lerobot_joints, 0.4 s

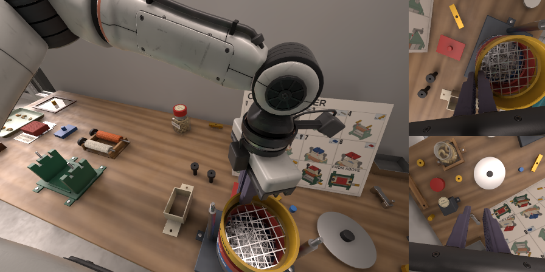R joints 137 61 -117 93 -68 104 63, 430 -380 303, 0 0 -100, 55 83 0, 25. L joints 118 12 -102 109 114 -76 30, 334 -8 182, 0 0 -100, -88 -48 0, 6. Torso joints 341. Base. Head 17 43. Camera 149 25 515, 70 22 -68, 30 -96 0
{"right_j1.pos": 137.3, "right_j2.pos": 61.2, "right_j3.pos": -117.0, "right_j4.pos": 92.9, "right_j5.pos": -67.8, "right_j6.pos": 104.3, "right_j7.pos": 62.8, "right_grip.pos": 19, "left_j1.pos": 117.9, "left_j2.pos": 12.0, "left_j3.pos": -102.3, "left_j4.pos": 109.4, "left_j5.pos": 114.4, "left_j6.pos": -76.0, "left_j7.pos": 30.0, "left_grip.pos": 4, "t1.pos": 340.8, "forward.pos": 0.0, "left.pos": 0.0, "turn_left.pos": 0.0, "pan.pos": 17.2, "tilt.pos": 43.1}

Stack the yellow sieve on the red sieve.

{"right_j1.pos": 137.3, "right_j2.pos": 61.3, "right_j3.pos": -117.0, "right_j4.pos": 92.9, "right_j5.pos": -67.9, "right_j6.pos": 104.3, "right_j7.pos": 62.8, "right_grip.pos": 19, "left_j1.pos": 115.7, "left_j2.pos": 11.5, "left_j3.pos": -104.2, "left_j4.pos": 110.4, "left_j5.pos": 111.4, "left_j6.pos": -73.7, "left_j7.pos": 31.2, "left_grip.pos": 0, "t1.pos": 340.9, "forward.pos": -0.2, "left.pos": 0.0, "turn_left.pos": 0.0, "pan.pos": 17.2, "tilt.pos": 43.1}
